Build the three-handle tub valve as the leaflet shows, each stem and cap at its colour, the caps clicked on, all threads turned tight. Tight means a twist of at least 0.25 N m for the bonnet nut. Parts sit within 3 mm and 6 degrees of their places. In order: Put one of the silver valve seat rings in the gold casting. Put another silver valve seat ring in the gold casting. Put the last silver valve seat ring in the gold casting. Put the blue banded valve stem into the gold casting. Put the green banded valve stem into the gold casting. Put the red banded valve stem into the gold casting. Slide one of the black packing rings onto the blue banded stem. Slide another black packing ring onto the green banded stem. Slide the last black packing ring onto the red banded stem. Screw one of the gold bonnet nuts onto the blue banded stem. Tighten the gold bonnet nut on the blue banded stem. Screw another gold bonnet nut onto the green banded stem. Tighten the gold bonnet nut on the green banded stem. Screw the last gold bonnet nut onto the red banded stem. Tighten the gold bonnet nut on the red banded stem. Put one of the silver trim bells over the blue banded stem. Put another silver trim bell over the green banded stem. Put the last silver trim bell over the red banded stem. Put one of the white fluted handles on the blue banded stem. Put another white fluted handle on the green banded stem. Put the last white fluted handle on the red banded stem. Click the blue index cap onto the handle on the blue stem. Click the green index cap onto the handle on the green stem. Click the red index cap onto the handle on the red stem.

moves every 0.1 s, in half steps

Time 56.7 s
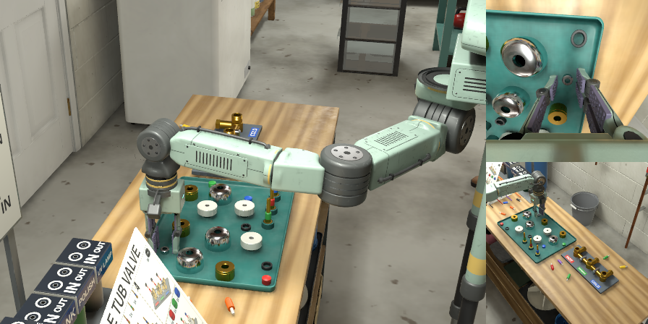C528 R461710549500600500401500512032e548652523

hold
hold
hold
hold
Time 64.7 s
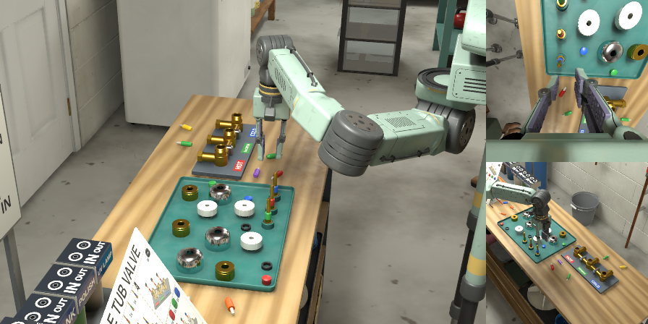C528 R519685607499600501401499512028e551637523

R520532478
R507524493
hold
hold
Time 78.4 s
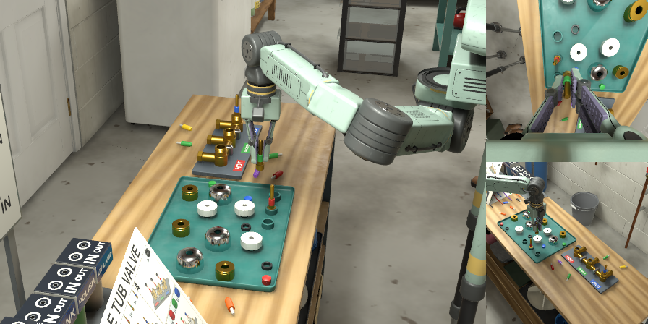C528 R512678594501600499401501512012e558628521

R472504612e417498576
R472504612e427490582
R472504612e432490587
R473506609e438496588
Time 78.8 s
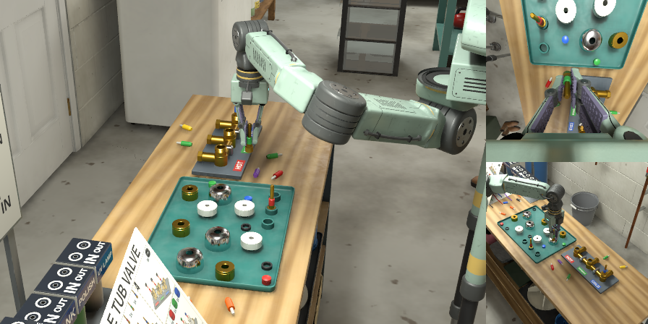C528 R505679620501600499401501512012e541627538

R474506611e443498593
R472508612e450500598
R472508612e455504601
R471508610e461506602
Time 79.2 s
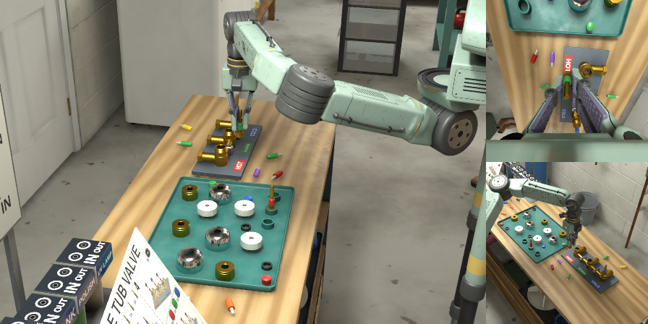C528 R500681644501600499401501512012e530627560

R471508610e468508604
R474510601e477510597
R477514590e483512589
R484522560
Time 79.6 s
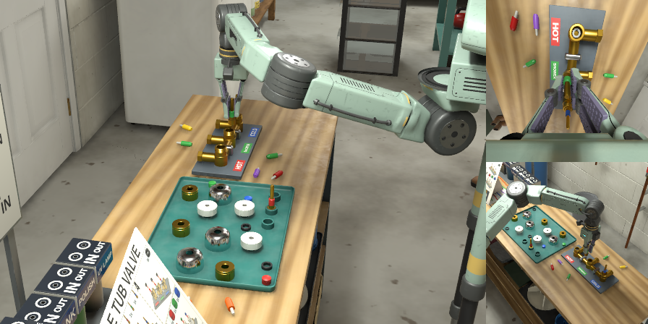C528 R494683665501600499401501512012e525629581

R492528530
R495520507
R498508500
hold
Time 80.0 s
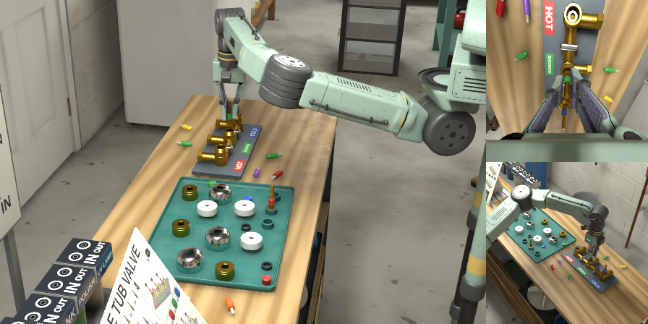C528 R493687669500600500401500512012e524631584

hold
hold
R498506498
R497514496
R497518496
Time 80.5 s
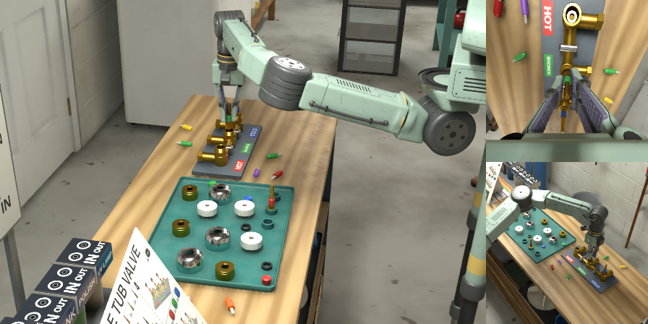C528 R493689669500600500401500512012e523632584

R500516498
R502514500
R502516500
hold
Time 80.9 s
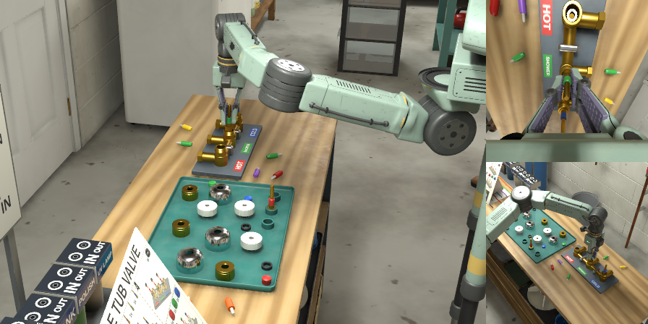C528 R493690669499600500401499512012e523633584

hold
hold
R499504496
R499496496
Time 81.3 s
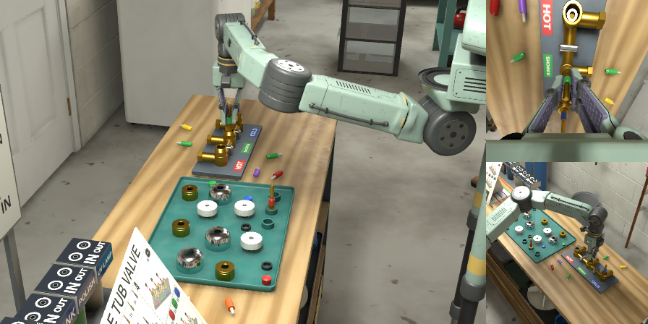C528 R493690669500600500401500512012e523633584

R500488498
R500482500e504484501
R500486500
R500494500
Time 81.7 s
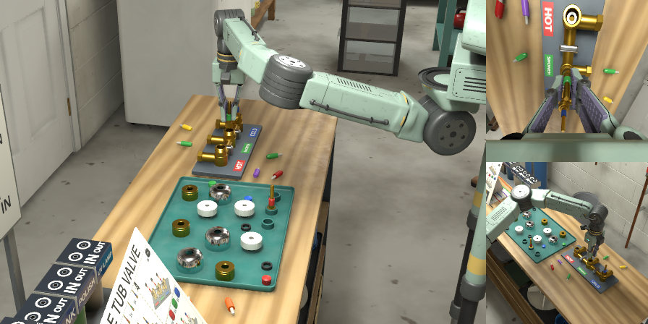C528 R493687668500600500401500512012e524631584

hold
hold
R500502502507500496500
R500506502511500494500
R498506500509500494500
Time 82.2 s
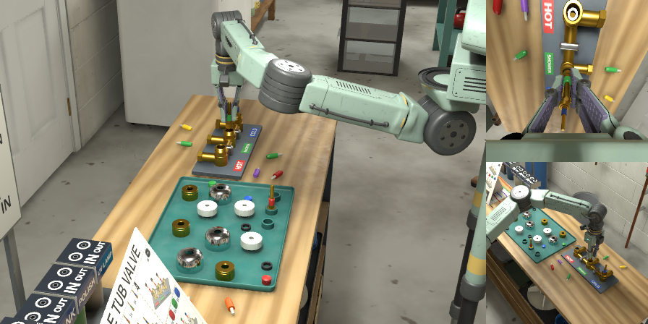C528 R493688669502600504401502512012e523633582

hold
hold
hold
hold
R502504500
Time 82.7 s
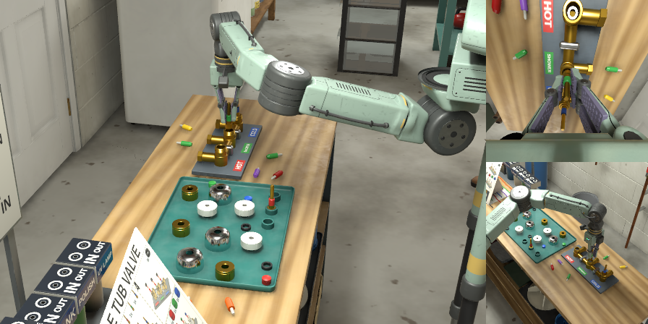C528 R493688669503600505401503512012e523634581

R502510500
R502514500
R500514500
R500514500
